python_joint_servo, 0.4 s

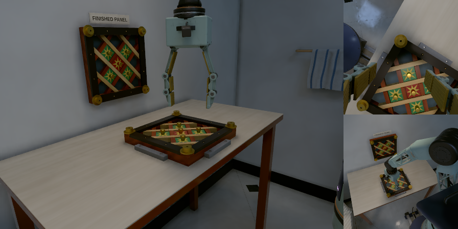R joints -30 20 123 1 37 96, 536 292 180, 0 1 -100, 92 39 0, 108. Torso joints 23. Base. Camera 92 876 359, 64 -71 -29, -75 -66 -3
arm.servo_j([-0.517, 0.347, 2.148, 0.017, 0.642, 1.671])
arm.gripper.move(0.108)
torso.move(0.023)
base.move(0.000, 0.000, 0.000)

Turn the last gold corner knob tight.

arm.servo_j([-0.443, 0.310, 2.106, -0.002, 0.724, 1.016])
arm.gripper.move(0.140)
